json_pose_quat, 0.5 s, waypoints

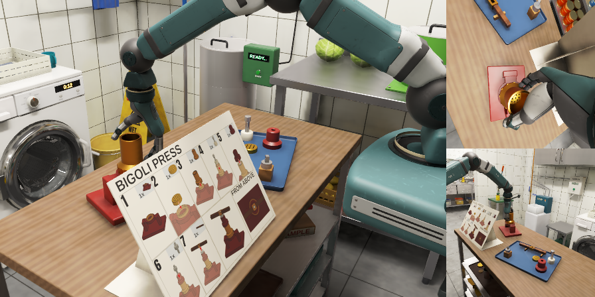R 670 214 155, 49 34 -80, -66 -46 -60, 79, tips 14 -1 124, 21 93 125, 3 94 125. Base. Camera -87 809 617, 56 -70 -44, -78 -63 3
{"arm": {"position": [0.670, 0.214, 0.155], "rotation": [0.278, -0.840, 0.442, -0.145], "gripper": 0.079, "thumb": [0.014, -0.001, 0.124], "index": [0.021, 0.093, 0.125], "middle": [0.003, 0.094, 0.125]}, "base": [0.000, 0.000, 0.000]}

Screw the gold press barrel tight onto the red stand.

{"arm": {"position": [0.673, 0.213, 0.155], "rotation": [0.319, -0.947, -0.029, 0.005], "thumb": [0.015, -0.001, 0.124], "middle": [0.004, 0.094, 0.125]}}
